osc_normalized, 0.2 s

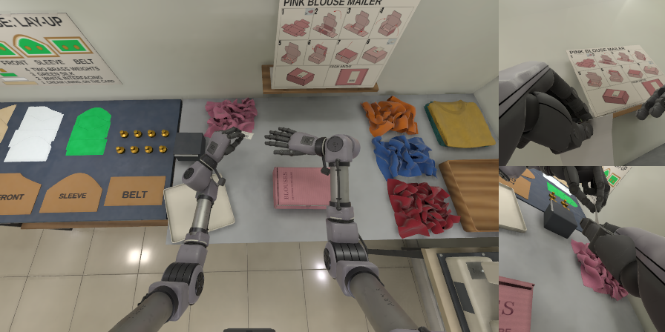R 545 -147 942, 12 27 -96, 39 87 29, 29, tips 56 104 74, 30 143 97, 5 153 102, -20 145 98, -44 122 85. L 586 33 1003, 59 -66 -46, -51 13 -85, 0, tips 15 -42 123, 21 -53 124, 5 -52 124, -12 -43 55, -28 -40 51. Base. Head 0 69. Camera 216 1 1654, 36 0 -93, 0 -100 0

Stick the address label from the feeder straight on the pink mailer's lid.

[0.000, 0.000, 0.000, 0.000, 0.000, 0.000, 0.40, 0.000, 0.000, 0.000, 0.000, 0.000, 0.000, 0.000, 0.000, 0.000, 0.000, 0.000, 0.000, 0.000, 0.000, 0.000, 0.000, 0.000, 0.000, 0.000, 0.000, 0.000, 1.00, 0.000, 0.000, 0.000, 0.000, 0.000, 0.000, 0.000, 0.000, 0.000, 0.000, 0.000, 0.000, 0.000, 0.000, 0.000, -0.104, -0.218, 0.031, 0.000, 0.000]
